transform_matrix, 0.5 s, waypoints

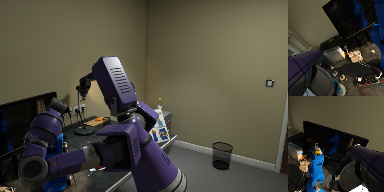R 394 -183 589, 9 33 -94, 97 -26 0, 1, tips 16 34 125, 16 57 126, 7 44 68, -10 41 60. L 431 172 422, 0 0 -100, -100 0 0, 96, tips 15 12 123, 21 -106 124, 4 -106 125, -13 -107 122. Base. Camera -261 1051 908, 22 -95 -23, -97 -23 1
right matrix: 0.244 0.966 0.088 0.394 0.909 -0.259 0.327 -0.183 0.339 0.000 -0.941 0.589; gripper: 0.001; thumb: 0.016 0.034 0.125; index: 0.016 0.057 0.126; middle: 0.007 0.044 0.068; ring: -0.010 0.041 0.060
left matrix: 0.001 -1.000 0.000 0.431 -1.000 -0.001 0.001 0.172 -0.001 0.000 -1.000 0.422; gripper: 0.096; thumb: 0.015 0.012 0.123; index: 0.021 -0.106 0.124; middle: 0.004 -0.106 0.125; ring: -0.013 -0.107 0.122
base: 0.000 0.000 0.000

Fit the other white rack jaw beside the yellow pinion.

right matrix: 0.244 0.966 0.088 0.393 0.909 -0.259 0.327 -0.182 0.338 0.000 -0.941 0.590; gripper: 0.000; thumb: 0.016 0.041 0.124; index: 0.017 0.051 0.124
left matrix: 0.001 -1.000 0.001 0.430 -1.000 -0.001 0.000 0.172 0.000 -0.001 -1.000 0.423
base: 0.020 0.006 -0.027
